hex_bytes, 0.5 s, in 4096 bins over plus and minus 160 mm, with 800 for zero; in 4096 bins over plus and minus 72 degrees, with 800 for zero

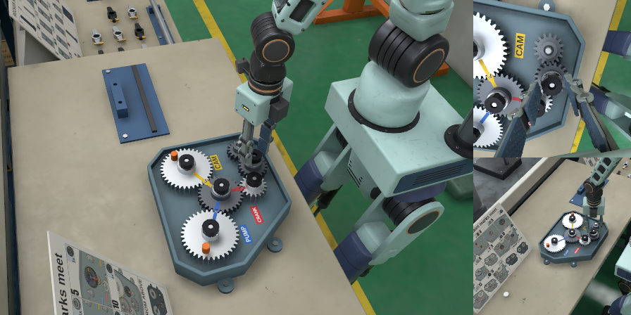R 90 726 652, 0 100 1, 71 0 70, 40. Base. Camera 828, 5 75 65, 100 -7 0

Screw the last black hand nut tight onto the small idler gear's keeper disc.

800800800800800800DE2800800800
